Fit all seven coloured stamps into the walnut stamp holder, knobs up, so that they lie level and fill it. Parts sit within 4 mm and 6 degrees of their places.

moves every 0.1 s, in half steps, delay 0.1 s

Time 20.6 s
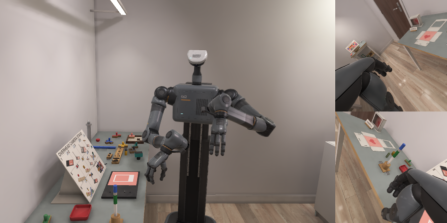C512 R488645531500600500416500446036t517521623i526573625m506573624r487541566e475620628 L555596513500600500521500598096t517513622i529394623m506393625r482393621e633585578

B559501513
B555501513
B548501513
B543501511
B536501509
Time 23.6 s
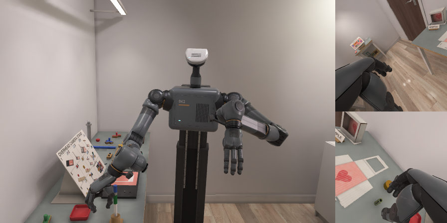C512 R432644473500600500406501466036t517521623i526573625m506573624r487541566e454610571 L558596471500600500514500599096t517513622i529394623m506393625r482393621e632585540

R396524531501512502500
R397524533500510500500
R397522533498508501500e462492524
R398520535498506501500e464490523
R399518532500504500500e468486517
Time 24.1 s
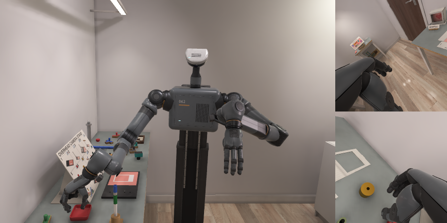C512 R403651482500600500403500475036t517521623i526573625m506573624r487541566e445609577 L558596471500600500514500599096t517513622i529394623m506393625r482393621e632585540

R399518532500504500500
R402516531
R410516528
R425514524498498501500
R442510517499496503500
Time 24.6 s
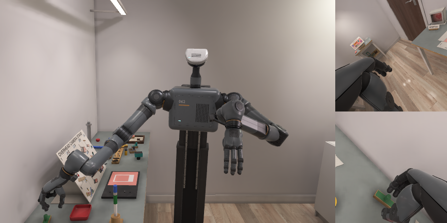C512 R377655490501600501403501477036t517521623i526573625m506573624r487541566e438604579 L558596471500600500514500599096t517513622i529394623m506393625r482393621e632585540

R461506511
R479506506500498500500
R491504504
hold
hold
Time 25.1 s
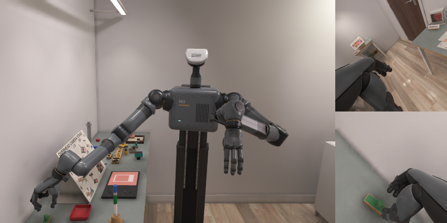C512 R370657493500600500403500475036t517521623i526573625m506573624r487541566e436602579 L558596471500600500513500599096t517513622i529394623m506393625r482393621e632585540

hold
R502508495t500505501i499493500m500495501
R504520488t500510500i499487499m500490500
R504532488t500511500i499486499m500488500
R503540492t500511500i499494500m500489500
R501536497t500503500i500496500m500495500
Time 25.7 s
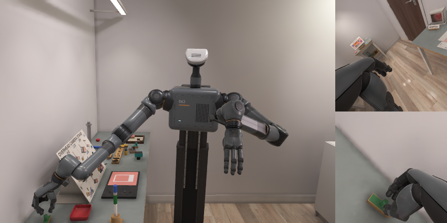C512 R370662491501600500403501475014t517531624i525560624m506562625r487541566e438602576 L558596471500600500513500599096t517513622i529394623m506393625r482393621e632585540

R500524500t500503500m500497500
R501514502t500503499i500498499m500499499
R501508502t501508497i500497499m500497498r500500498
Rt501509497m500496498r500500497
Rt501510497i500495498m500495498r500500497
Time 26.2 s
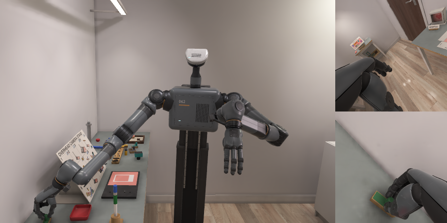C512 R370667490500600500403500475008t517534623i525559624m506559624r487541565e440602573 L558596471500600500513500599096t517513622i529394623m506393625r482393621e632585540

Rt501510497i500494498m500494498r500500497
Rt501511497r500500497
Rt501512496i499494498m500494498r500500497
Rt501513496r500500497
hold
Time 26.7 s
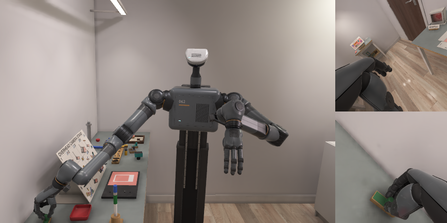C512 R370667491500600500403500475007t517535623i525558624m506558624r487541560e440602573 L558596471500600500513500599096t517513622i529394623m506393625r482393621e632585540

Rr500501498
hold
Rt501511497r500501498
R500498500r500501498
R500484500500498500500m500495498r500501499
R503468501498496501500i500495499
R516458513498488501500t501510497
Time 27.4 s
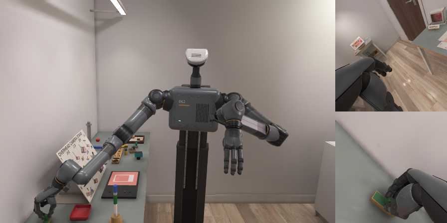C512 R370666491500600501403500475007t517535623i525558624m506558624r486542556e439602574 L558596471500600500513500599096t517513622i529394623m506393625r482393621e632585540

R535454527500480500500
R554454543500474500500e473526599
R570456556500468500500
R579464563502466499500
R585468565501464497500t501511497i500494498
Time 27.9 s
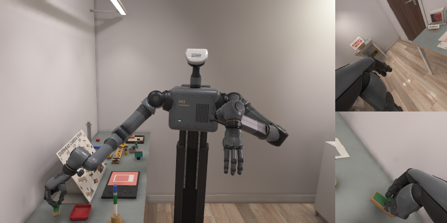C512 R381654499499600500410499456007t517535623i525558625m506558624r486543557e433608596 L558596471500600500514500599096t517513622i529394623m506393625r482393621e632585540

R585472565499464498500t501510497
R585474565499464498500
R586476564501464497500
R584476563501466497500i500495498
R581478562502468499500t501509497e503478581
